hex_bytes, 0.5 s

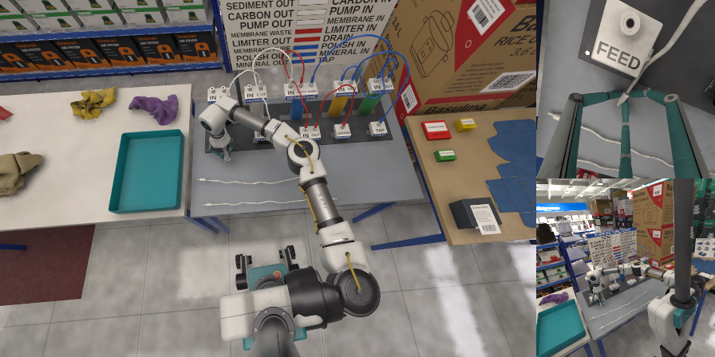R -202 963 479, 0 100 -2, 100 0 -4, 18, tips 0 -16 200, 13 8 200, -13 7 200. Base. Camera 1738, 0 93 36, 100 0 0

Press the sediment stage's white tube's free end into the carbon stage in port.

8027F9800800800800FFF8008D87A970876778B902767782800800800
